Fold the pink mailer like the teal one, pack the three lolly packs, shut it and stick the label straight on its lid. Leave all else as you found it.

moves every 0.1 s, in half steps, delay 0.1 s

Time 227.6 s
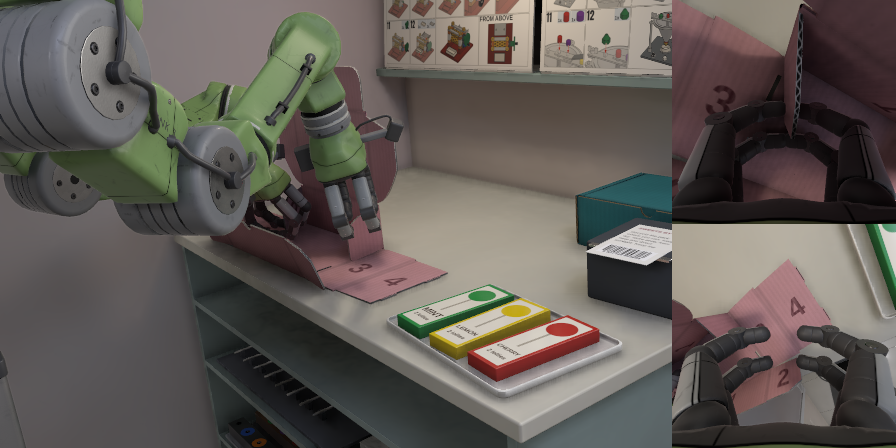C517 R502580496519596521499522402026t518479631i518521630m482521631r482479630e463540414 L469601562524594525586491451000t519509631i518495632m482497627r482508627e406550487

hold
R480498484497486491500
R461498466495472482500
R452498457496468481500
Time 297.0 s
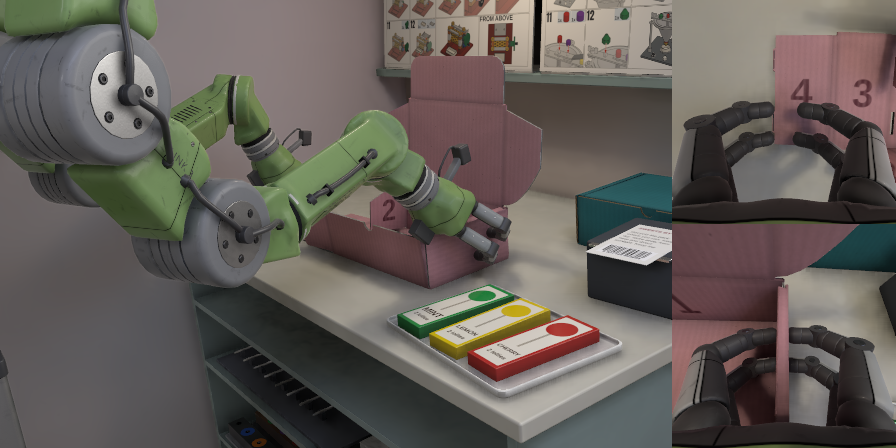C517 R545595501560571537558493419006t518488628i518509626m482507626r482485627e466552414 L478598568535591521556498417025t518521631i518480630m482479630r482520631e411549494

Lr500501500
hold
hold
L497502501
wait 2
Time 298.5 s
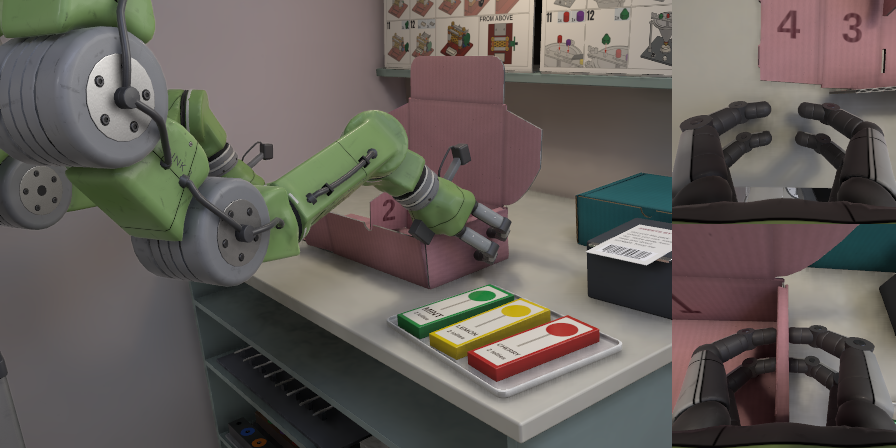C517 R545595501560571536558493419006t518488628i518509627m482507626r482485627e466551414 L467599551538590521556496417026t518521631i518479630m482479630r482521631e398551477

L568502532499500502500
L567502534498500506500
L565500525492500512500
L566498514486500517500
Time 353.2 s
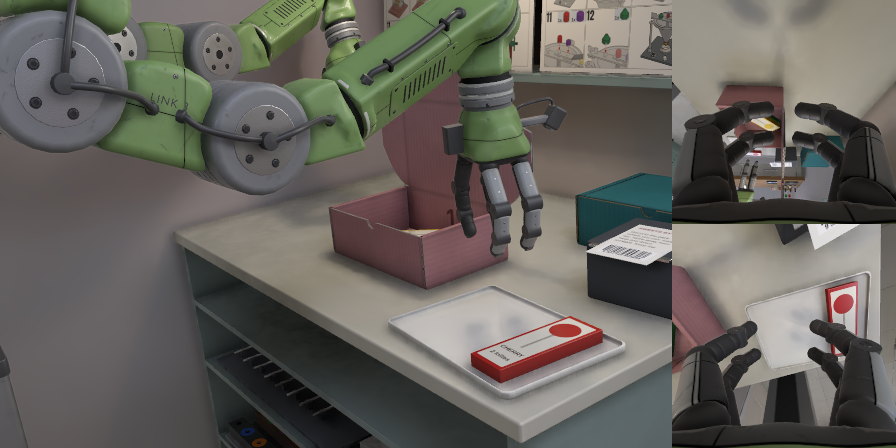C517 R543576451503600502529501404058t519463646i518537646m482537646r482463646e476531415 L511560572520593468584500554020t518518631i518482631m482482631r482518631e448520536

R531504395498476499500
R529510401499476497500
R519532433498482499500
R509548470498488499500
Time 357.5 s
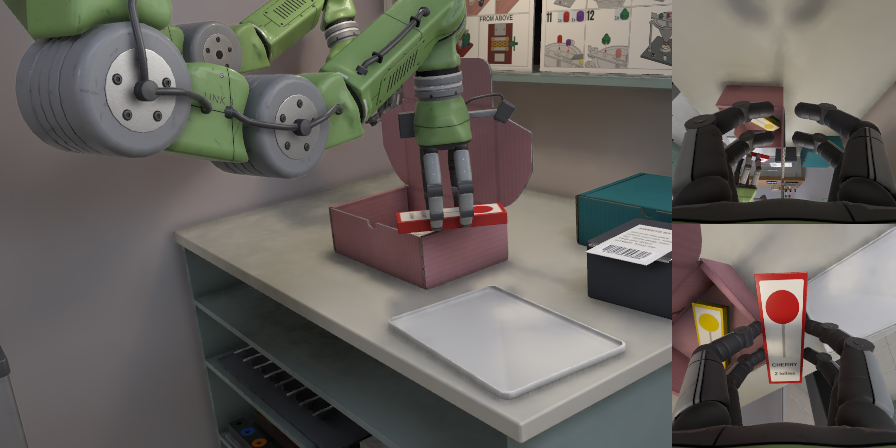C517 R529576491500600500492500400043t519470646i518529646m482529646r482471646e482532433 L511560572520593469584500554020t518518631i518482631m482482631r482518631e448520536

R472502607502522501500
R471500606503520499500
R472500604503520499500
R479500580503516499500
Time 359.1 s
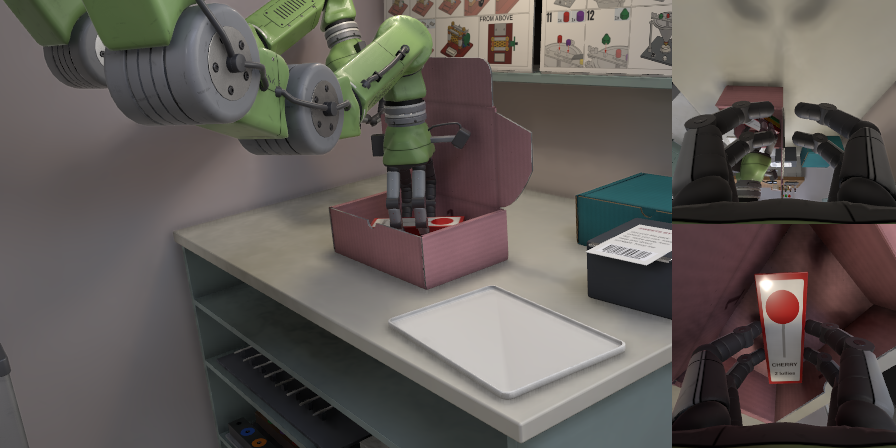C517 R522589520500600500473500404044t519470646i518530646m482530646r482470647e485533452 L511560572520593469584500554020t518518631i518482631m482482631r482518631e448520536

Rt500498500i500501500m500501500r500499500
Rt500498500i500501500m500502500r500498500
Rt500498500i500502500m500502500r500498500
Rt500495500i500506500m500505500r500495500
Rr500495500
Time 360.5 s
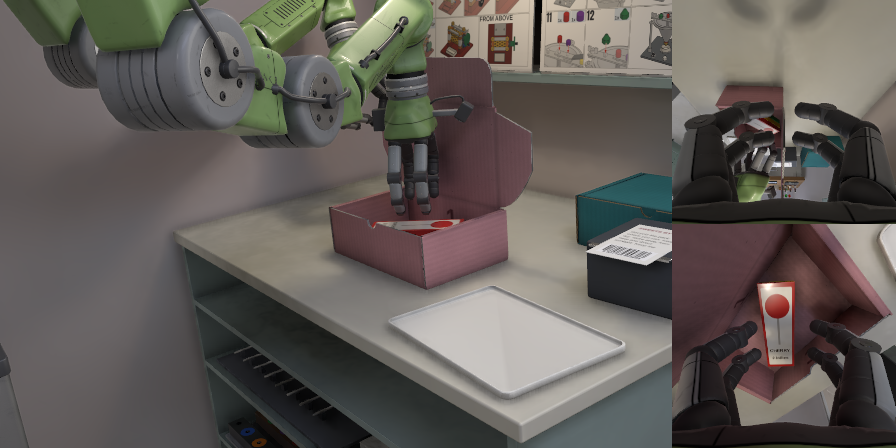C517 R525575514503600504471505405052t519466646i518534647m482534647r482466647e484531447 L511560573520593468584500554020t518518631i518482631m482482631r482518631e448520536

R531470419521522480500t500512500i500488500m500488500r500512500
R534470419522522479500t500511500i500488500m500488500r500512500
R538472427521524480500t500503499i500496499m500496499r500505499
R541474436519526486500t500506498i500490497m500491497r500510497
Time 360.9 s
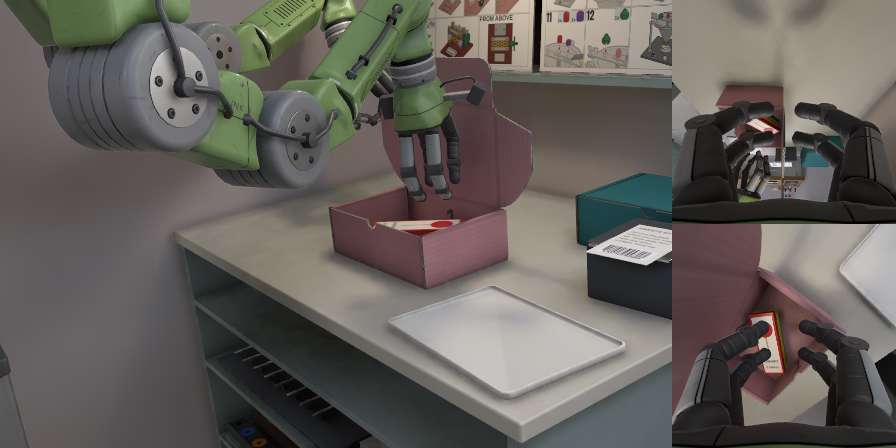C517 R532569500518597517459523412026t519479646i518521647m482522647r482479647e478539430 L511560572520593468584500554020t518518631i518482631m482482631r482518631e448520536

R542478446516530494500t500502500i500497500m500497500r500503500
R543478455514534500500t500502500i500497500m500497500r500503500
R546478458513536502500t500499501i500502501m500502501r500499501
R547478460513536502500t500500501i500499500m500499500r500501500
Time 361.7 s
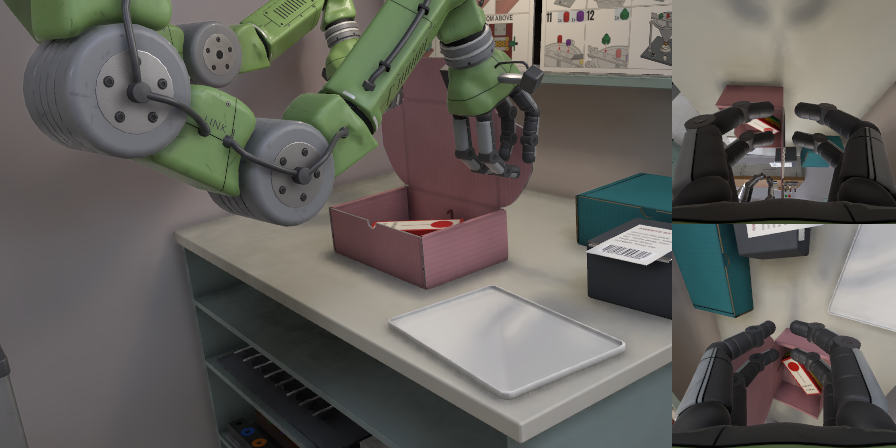C517 R552560482529592526424539448015t519483646i518515645m482516646r482486645e483541424 L511560572520593469584500554020t518518631i518482631m482482631r482518631e448520536

R533488501506502531500
R532490507505496535500
R531492512504494537500
R531492512504494537500
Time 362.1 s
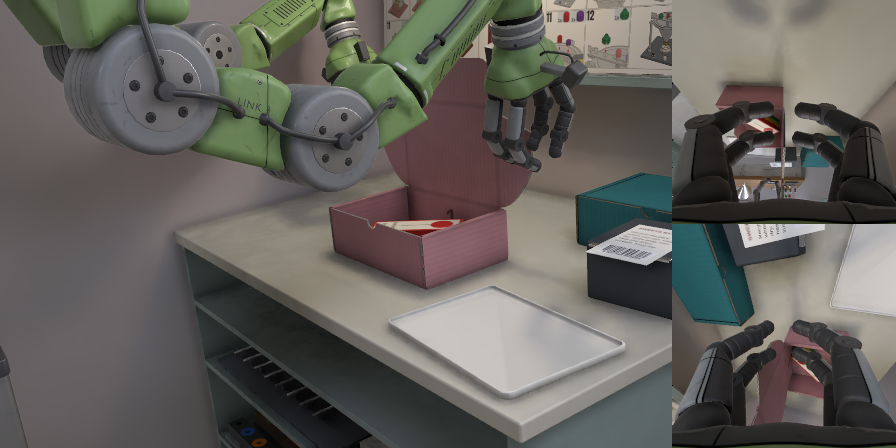C517 R560558484503595529416519450020t519482647i518518646m482518647r482482646e498531429 L511560572520593469584500554020t518518631i518482631m482482631r482518631e448520536

R528490512504494537500
R526490511505494532500
R515494506504496519500
hold
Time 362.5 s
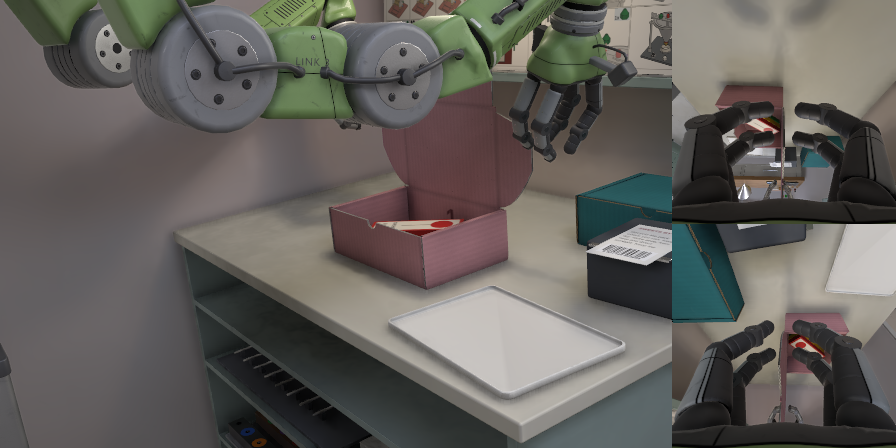C517 R565556486481593531415501447020t519482647i518518646m482518647r482482646e512521432 L511560572520593469584500554020t518518631i518482631m482482631r482518631e448520536

hold
hold
hold
R498498499500500500500
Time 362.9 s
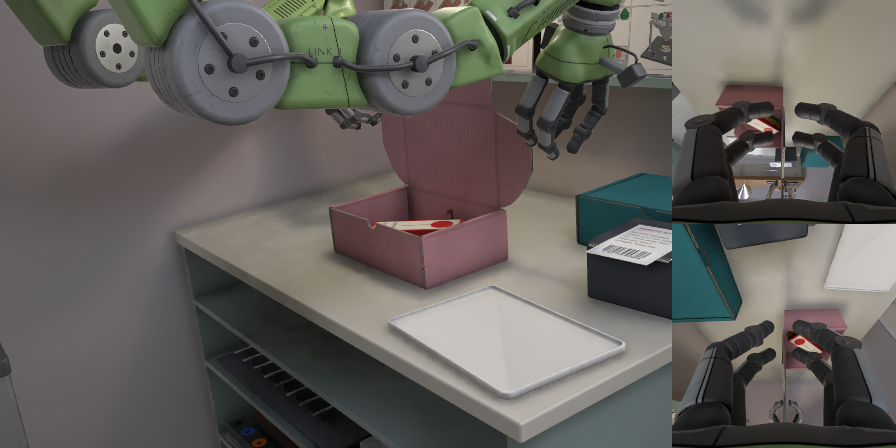C517 R565556486480593532416500446020t519482647i518518646m482518647r482482646e512521432 L511560572520593469584500554020t518518631i518482631m482482631r482518631e448520536

R498498499
hold
hold
hold
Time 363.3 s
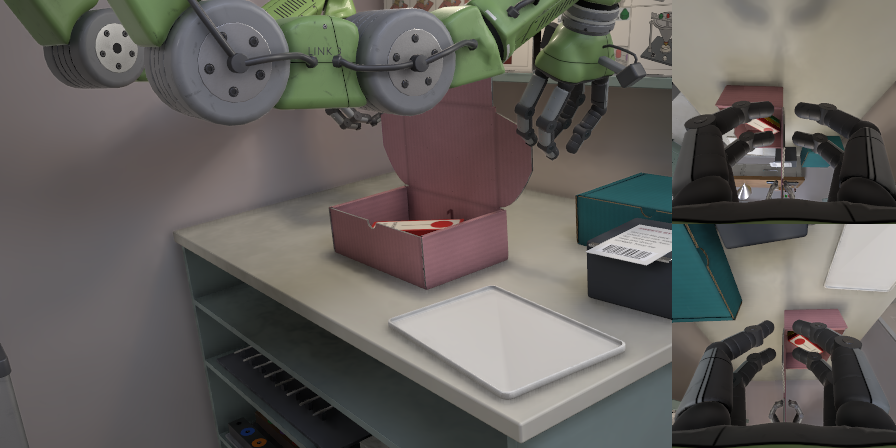C517 R565556487480593532416500446020t519482647i518518646m482518647r482482646e512521432 L511560572520593469584500554020t518518631i518482631m482482631r482518631e448520536

R481498516497500498500 L507496476503502502500
R468498536492498494500 L519496455507502505500
R465498544490498493500 L526498448508502506500
R468500543492500494500 L527500450511500505500
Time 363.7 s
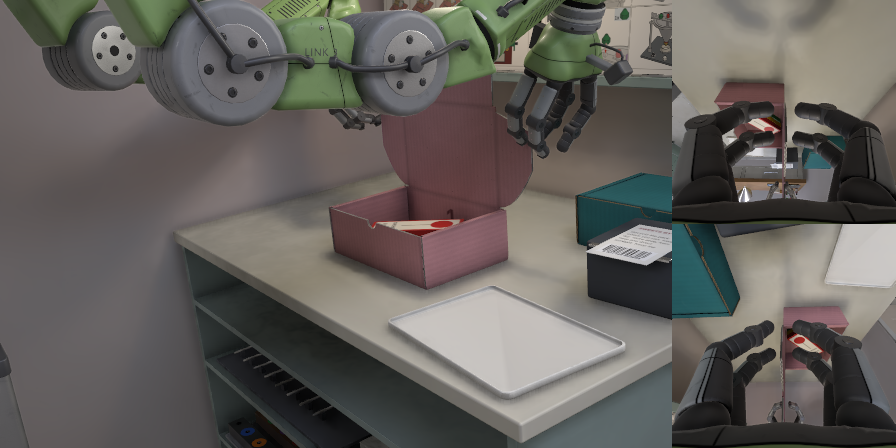C517 R561556492482594528416500446020t519482647i518518646m482518647r482482646e509521436 L514560567518594471585500553020t518518631i518482631m482482631r482518631e450521531

R474502538493500495500 L524500458509500504500
R479502527495500497500 L517500468
R488498514 L507498483502500501500
L500500493
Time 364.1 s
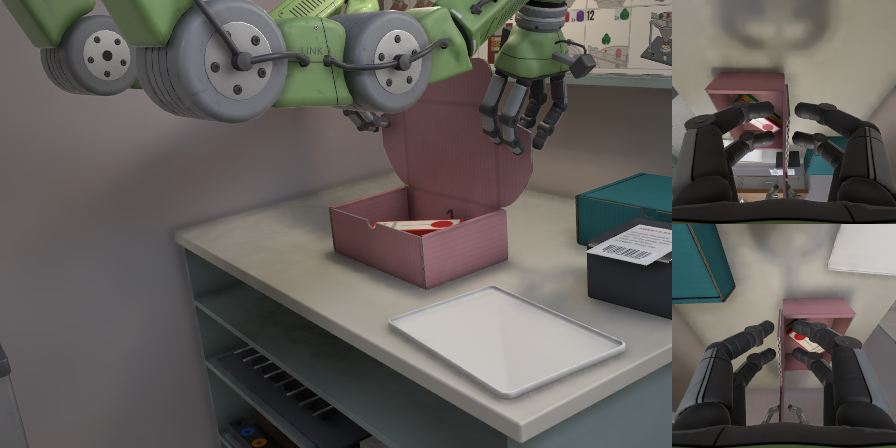C517 R556557499485596523416500446020t519482647i518518646m482518647r482482646e506521440 L519560559515596477585500553020t518518631i518482631m482482631r482518631e452523526

hold
Rt500503500i500498500m500497500r500503500 Lt500496500i500503500m500503500r500497500
Rt500505500i500496500m500495500r500505500 Lt500494500i500505500m500505500r500495500
Rt500505500i500496500m500495500 Li500505500m500505500r500495500
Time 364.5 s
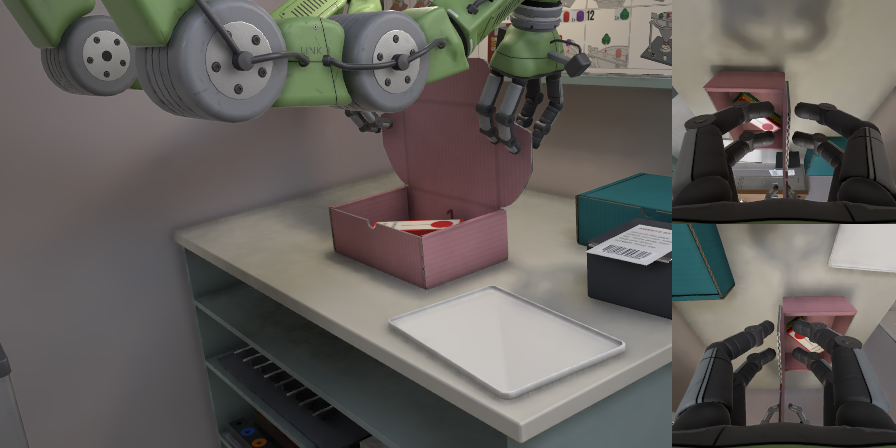C517 R556556499485596523416500446017t519484647i518517646m482516647r482483647e507521440 L519560559515596477585500553016t518516631i518483631m482483631r482516631e452523526

Rt500505500i500496500m500495500r500505500 Lt500496500i500505500m500505500r500495500
Rt500505500i500496500m500495500r500505500 Lt500497500i500505500m500505500r500495500
Rt500505500i500495500m500495500r500505500 Lt500497500i500505500m500505500r500495500
Rt500505500i500495500m500495500r500505500 Lt500497500i500505500m500505500r500495500
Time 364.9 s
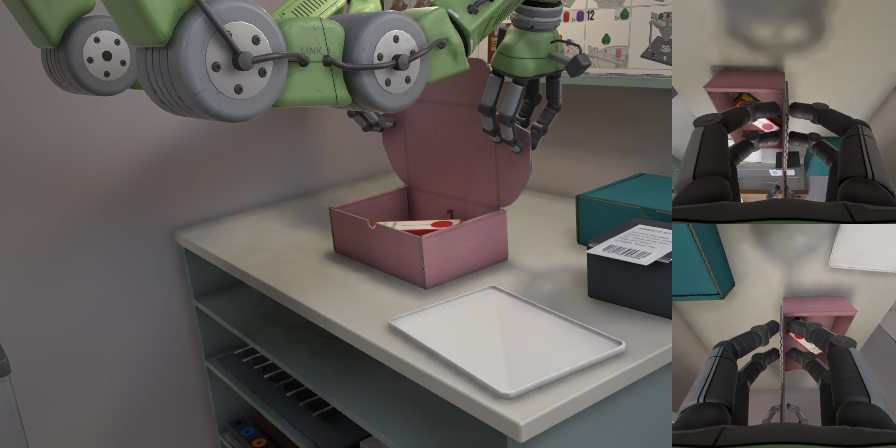C517 R556556499485596523416500446005t519491647i518511646m482510647r482490647e507521440 L519560559515596476585500553004t518510631i518490631m482490631r482509631e452523526

Rt500505500i500495500m500495500r500505500 Lt500496500i500505500m500505500r500495500
Rt500501500i500495500m500498500r500501500 Lt500496500i500501500m500500499r500500499
Rt500504498i500495497m500494497r500506497 Lt500499498i500505497m500504497r500495497
Rt500509495i500488493m500487493r500513493 Lt500496496i500509494m500509494r500490494
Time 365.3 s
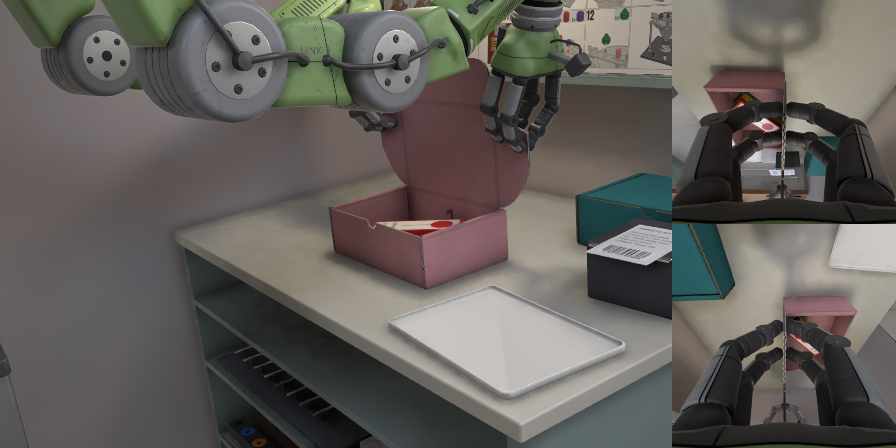C517 R556556499485596523416500446000t519492647i518509647m482508648r482491647e507521440 L519560559515596476585500553000t518507631i518492632m482492631r482508631e452523526

Rt500514492i500482490m500481489r500520489 Lt500494495i500513491m500513492r500487492
R497498498500502500500i500481491m500480490 L498496496500498500500
R493498495500514500500i500482491m500481490 L495496494500486500500i500511493
R487498494500528500500r500518491 L490498490500472500500
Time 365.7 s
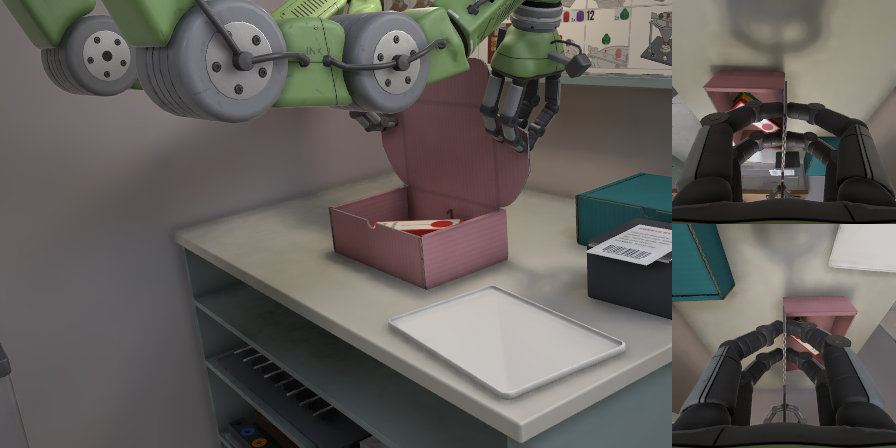C517 R556557499486596524415500447000t519494646i518507646m482506646r482493646e506522440 L519560559515596477584500554000t518508630i518493630m482493630r482507630e452524526

R483500493500536500500t500513494 L488500489500464500500
R483498493500536500500 L488498489500464500500
R485500494500536500500 L491498489500464500500
R486500495500536500500 L492500487500464500500
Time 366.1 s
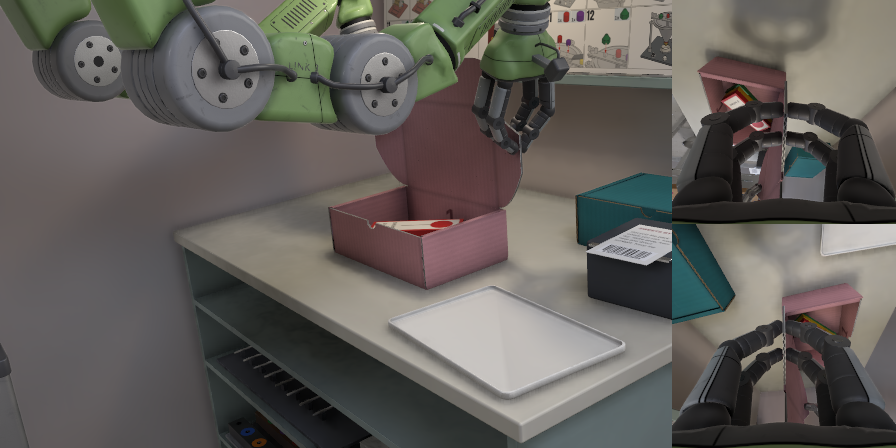C517 R553557498494596527403501474000t519493646i518507646m482506646r482493646e501528438 L517560557522596482564500577000t518508630i518494630m482493630r482507630e448530523

R486500495499536502500 L494500488500464500500
R487500498501536503500 L494500488500464500500
R486500500502536501500 L492498487499464502500
R484500499500536500500 L493498485499466502500
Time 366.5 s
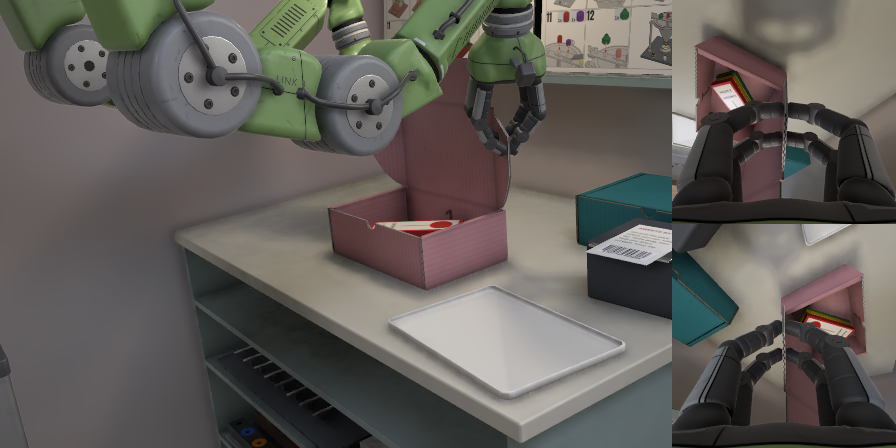C517 R551557498500596528400500501000t519493646i518507646m482507646r482493646e497532436 L515561555525596488541500591000t518508630i518494630m482493630r482507630e445535519

R484500499500536500500 L495500487500466500500
R486500500500536500500 L496500488500464500500
R486500503500536500500 L497500486500464500500
R488500504500536500500 L497498486500464500500
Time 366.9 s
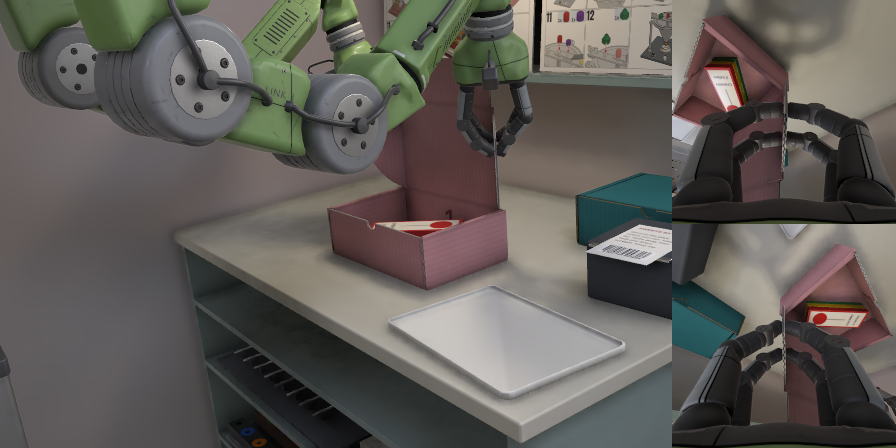C517 R548557498508596526404500528000t519493646i518507646m482507646r482493646e494535436 L515561553528596495516500599000t518508630i518494630m482493630r482507630e443539516

R488500504500536500500 L500498486500464500500
R486500503502536501500 L500500486500464500500
R486500503503536499500 L497500486501466498500
R484502501502536497500 L496500485501466496500
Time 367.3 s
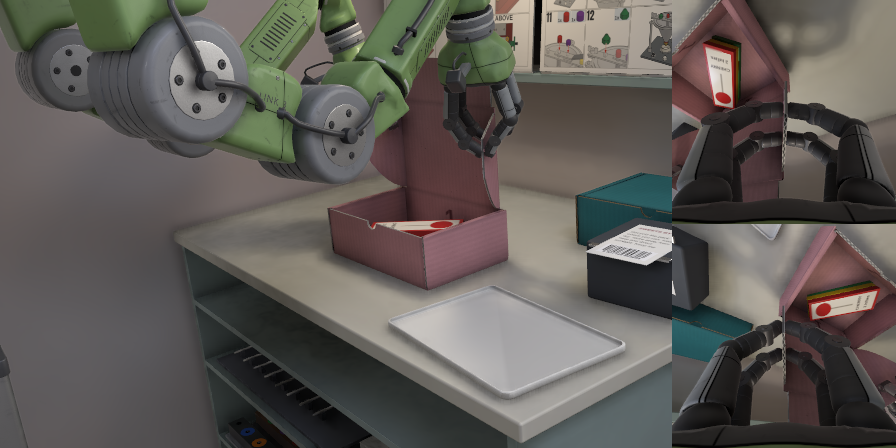C517 R546557499515596524415500553000t519493646i518507646m482507646r482493646e490538437 L515561551529596503489500599000t518508630i518494630m482493630r482507630e442542512

R483502500503536495500 L495502482502466494500
R482502502506534495500 L495502482503466492500
R482504502507534493500 L494502481504466491500
R481506499508534491500 L494504481505468489500
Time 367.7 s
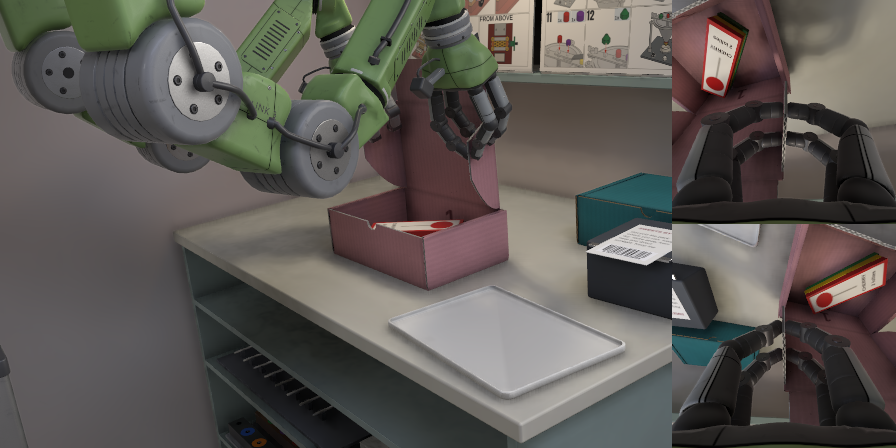C517 R542557500526594522432501573000t519493646i518507646m482507646r482493646e485541436 L514561548532594513464499593000t518508630i518494630m482493630r482507630e439546507

R478506500511532491500 L492506483505468486500
R478508500513530487500 L492508483504468483500
R476512496516526484500 L488512482508474478500
R474516492519522479500 L484516481513482475500
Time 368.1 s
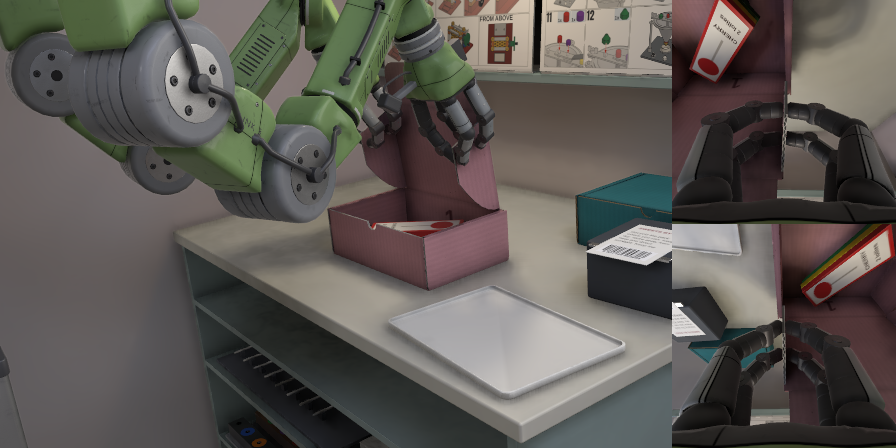C517 R538559500540589524450499587000t519493646i518507646m482507646r482493646e478548432 L512563545540588525444501583000t518508630i518494630m482493630r482507630e431552501

R474520489520516475500 L481520482514486473500
R475524487519510472500 L480522484515490471500
R476526486519504472500 L480526486516496470500
R479528485520500470500 L482528488519500469500
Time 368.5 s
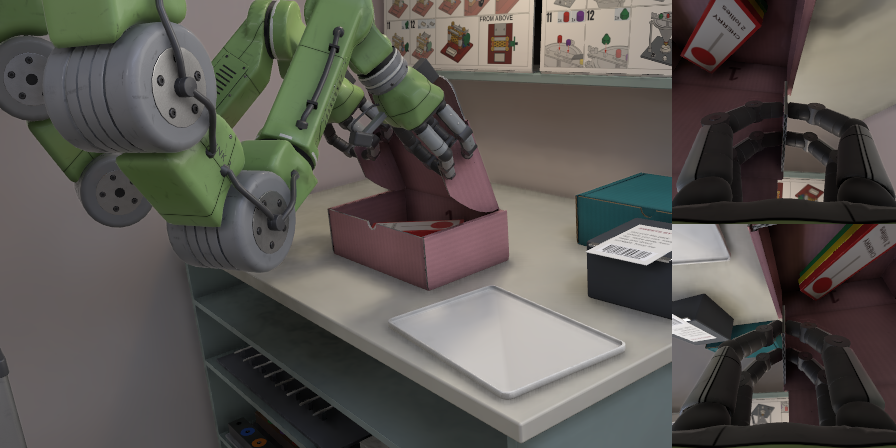C517 R534563498556577530457496590000t519493646i518507646m482507646r482493646e467556418 L509565542553577537439505579000t518508630i518494630m482493630r482507630e413559491

R480530486520500468500 L482530490519502469500
R480532486518498466500 L484532491520502470500
R483534486515494467500 L485532494522504471500
R486534488515494467500 L486534495524506473500
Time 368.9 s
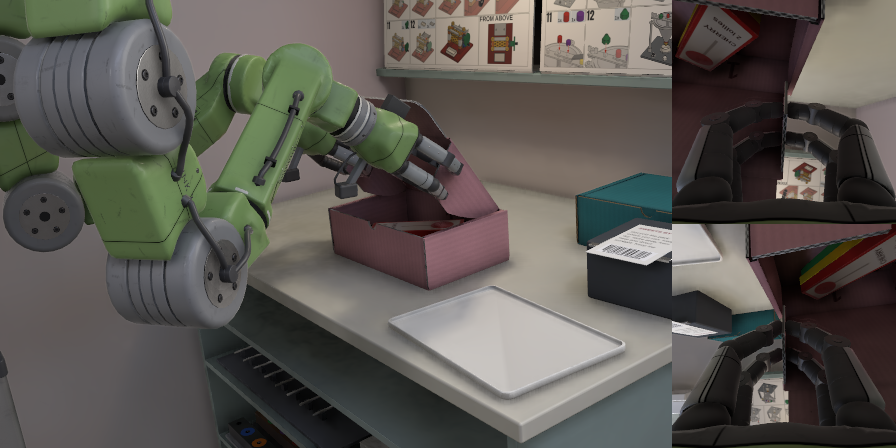C517 R529570495573554542454494588000t519494646i518507646m482507646r482493646e458559400 L505571540570554546442506581000t518508630i518494630m482493630r482507630e393559483

R489534488514494466500 L485534497524506473500
R490532490512494469500 L488532497521506476500
R492520494508496481500 L492522497515504486500
R497506498505498493500 L496512499506502495500
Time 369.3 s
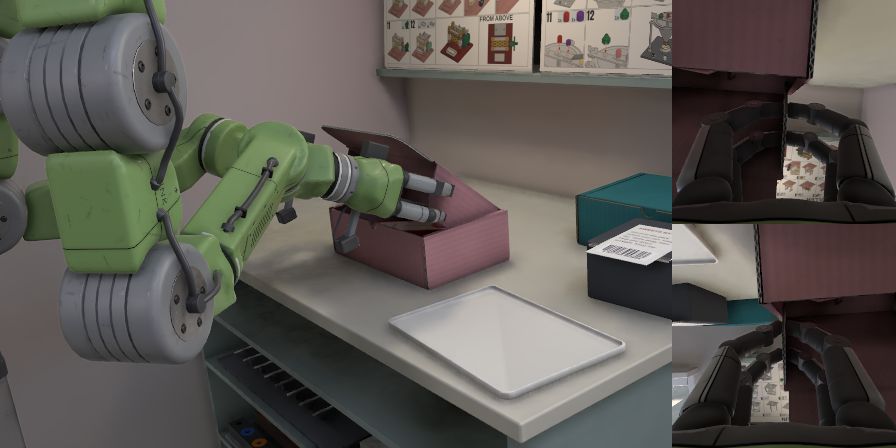C517 R527575493580536548450497586000t519494646i518507646m482507646r482493646e455558389 L503576539579536550445504584000t518508630i518494630m482493630r482507630e382557478

hold
hold
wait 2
R502500501
hold
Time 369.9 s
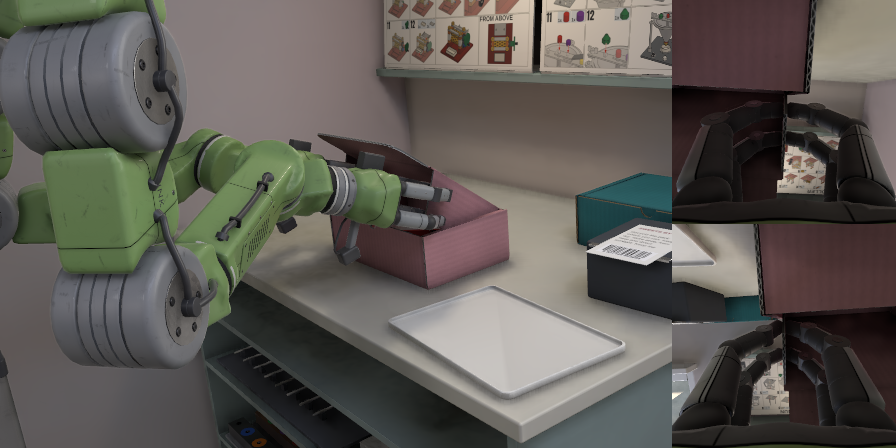C517 R528575493580535549449497586000t519494646i518507646m482507646r482493646e455558389 L503576539580534550446503584000t518508630i518494630m482493630r482507630e382556478

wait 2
Rt500507496i500491496m500490495r500509496
Rt500501500i500499500m500499500r500501500
Rt500499500i500501500m500501500r500499500
Rt500499500i500502500m500501500r500499500
Rt500498499i500502499m500502499r500498499
Rt500498499i500503499m500503499r500498499
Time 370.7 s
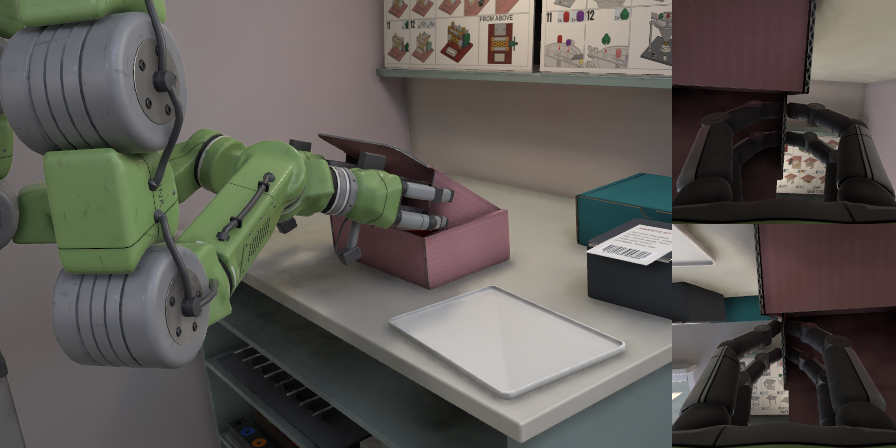C517 R528575493580535549449497586002t519491647i518509646m482509647r482491647e455558389 L503576539580534550446503584000t518508630i518494630m482493630r482507630e382556478

Rt500492500i500509501m500509500r500491500
Rt500490499m500509500r500491500 Lr500487491
Rt500491500i500507501m500507501
Rt500497500
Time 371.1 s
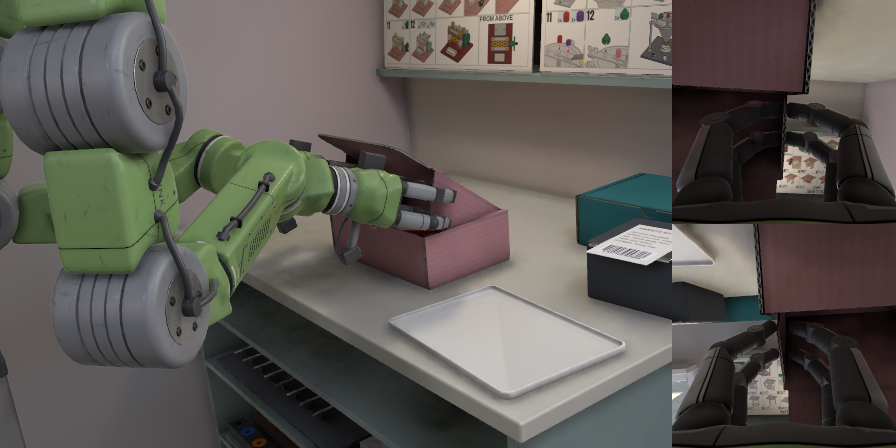C517 R528575493580534549449497586022t519480646i518517646m482517646r482482646e455558389 L503576539580534550446503584000t518508630i518494630m482493630r482507630e382556478

Rt500501500
Rt500502500r500500501
R487492491496500502500
R464478478493502507500
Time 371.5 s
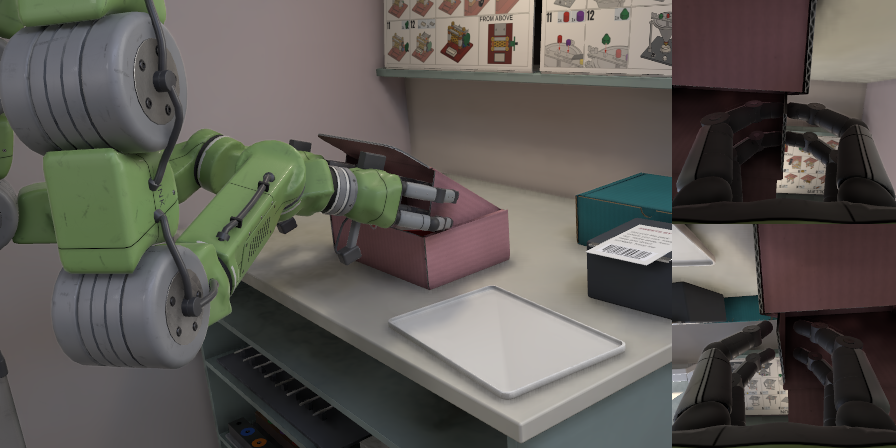C517 R527575492580536548449498586022t519481646i518519647m482519647r482481647e455558388 L503576539580534550446503584000t518508630i518494630m482493630r482507630e382556478

R447466471487502508500
R439460468483498508500
R431456470479492502500
R424452472475484495500
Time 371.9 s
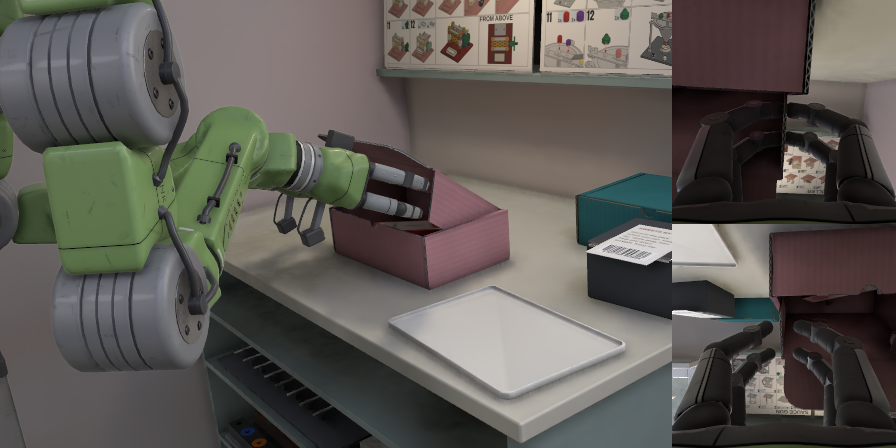C517 R511566485577545545446508584022t519481646i518519647m482519647r482481647e458556383 L503576539580534550446503584000t518508630i518494630m482493630r482507630e382556478

R439460480459472482500
R471480490437458464500
R494496498422452454500
R500500500419450449500
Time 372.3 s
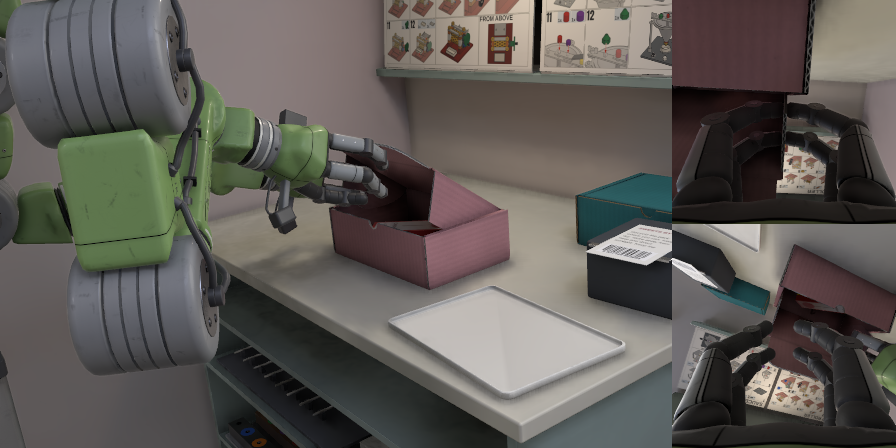C517 R506562483575547546434558548022t519481646i518519647m482519647r482481647e461555381 L503576539580534550446503584000t518508630i518494630m482493630r482507630e382556478

R497492505432454458500
R491480516452464474500
R490470525467474485500
R489466526472476488500
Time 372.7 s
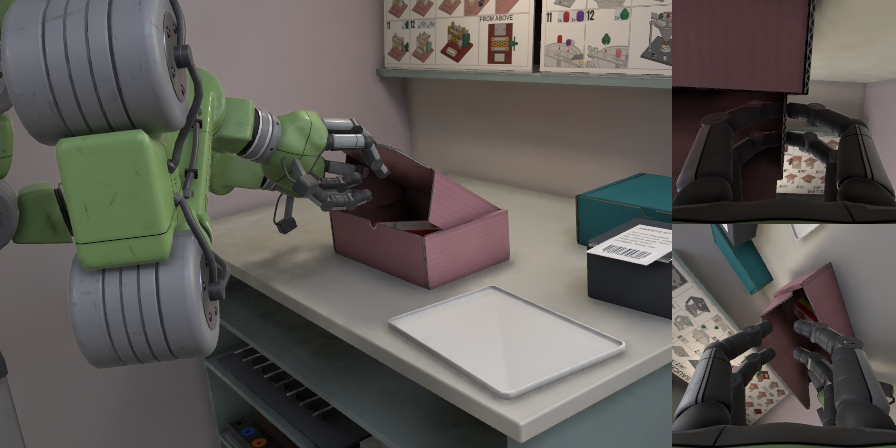C517 R504557487572549549440580507022t519481646i518519647m482519647r482481647e460555384 L503576539580534550446503584000t518508630i518494630m482493630r482507630e382556478

R489464526474476489500
R489464526474476489500
R489466526472476488500
R490468525472476488500
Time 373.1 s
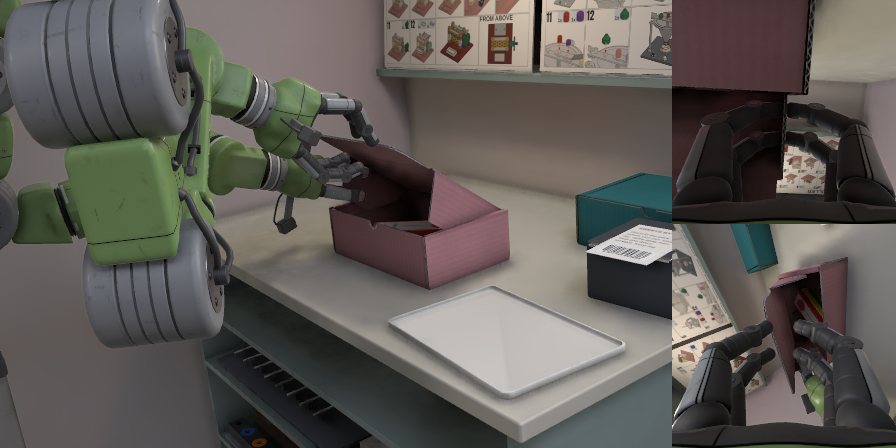C517 R501550493567554551449583479022t519481646i518519647m482519647r482481647e460555393 L503576539580534550446503584000t518508630i518494630m482493630r482507630e382556478

R492474519480482491500
R496488509491490496500
hold
hold
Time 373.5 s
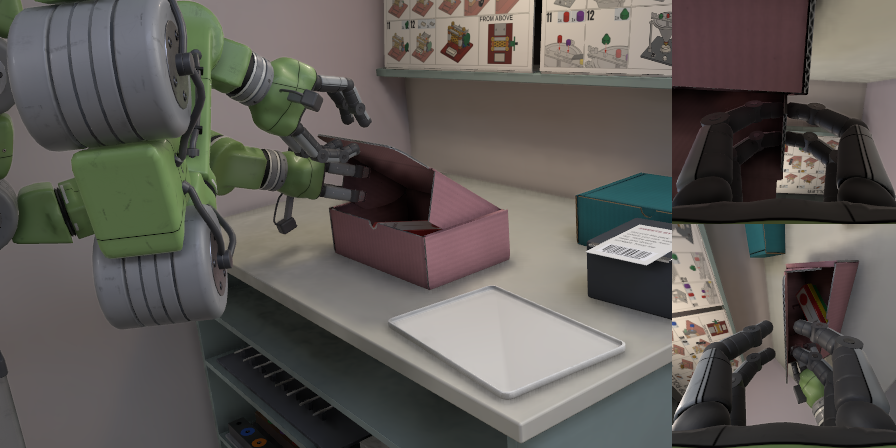C517 R501548495565556551453583470022t519481646i518519647m482519647r482481647e460554398 L503576539580534550446503584000t518508630i518494630m482493630r482507630e382556478

hold
hold
R513512506500502500500 Lt500493495i500513492m500514491r500485489
R526524515 Lt500490493i500517489m500518488r500481486
R530526520 Lt500489493i500517488m500518487r500480485
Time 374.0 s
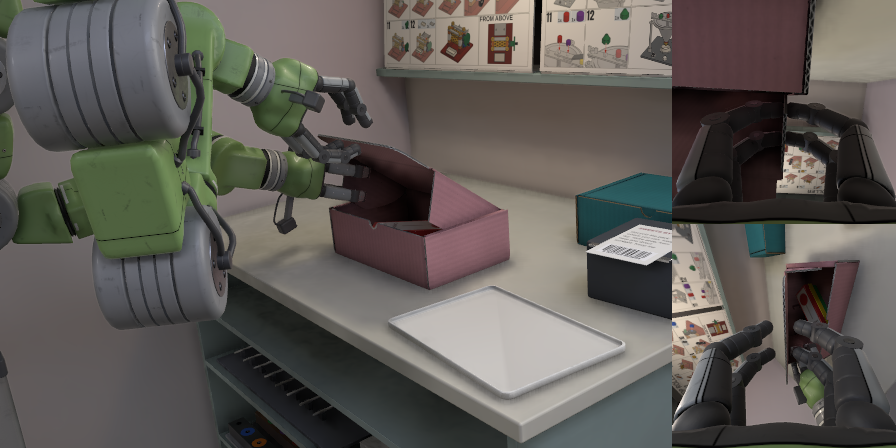C517 R504550497566556551452583471022t519481646i518519647m482519647r482481647e460554399 L503576539580534550446503584000t518508630i518494630m482493630r482507630e382556478

R526522515 Lm500519487
R514512507 Li500518488
hold
hold
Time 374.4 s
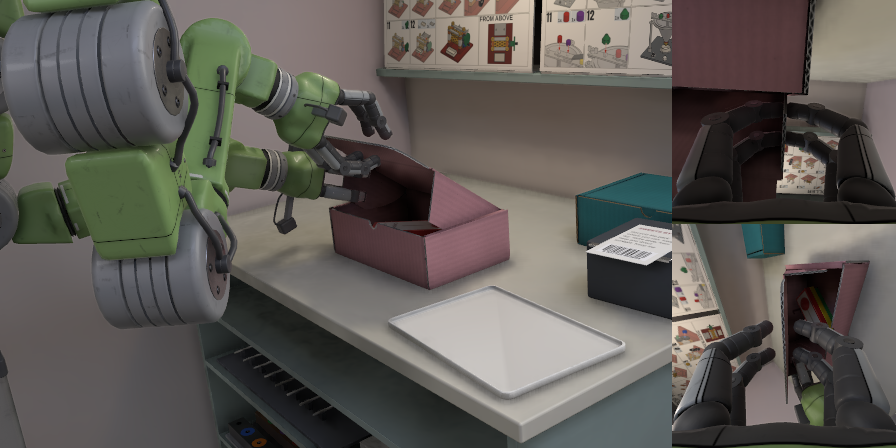C517 R507553499566556551452583471022t519481646i518519647m482519647r482481647e459555400 L503576539580534550446503584000t518507630i518493630m482493630r482507630e382556478

Rt500502500i500497500m500497500r500504500
Rt500504500i500495500m500494500r500506500
Rt500504500r500506500
Rt500504500i500495500m500494499r500506499
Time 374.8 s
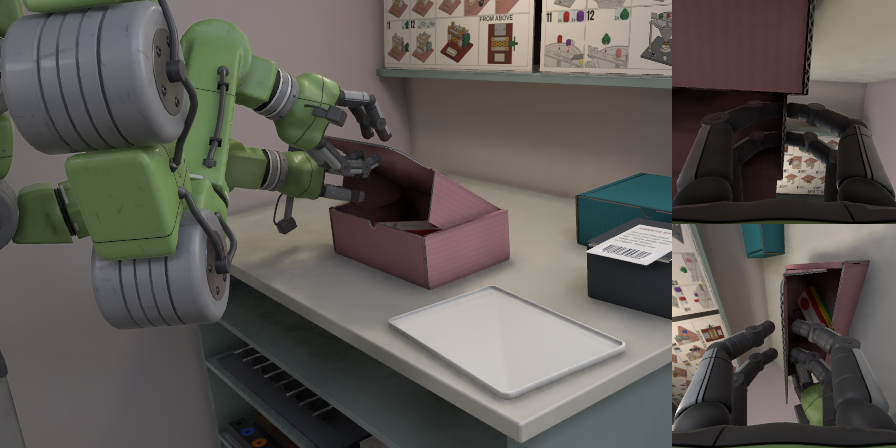C517 R507553499566556551453583471014t519485646i518515647m482513647r482487647e459555400 L503576539580534550446503584000t518507630i518493630m482493630r482507630e382556478

R500500500t500504500i500495500m500494499r500506499
Rt500504500i500495500m500495500r500506500
Rt500504500i500495500m500496500
Rt500504500i500495500m500496500r500505500
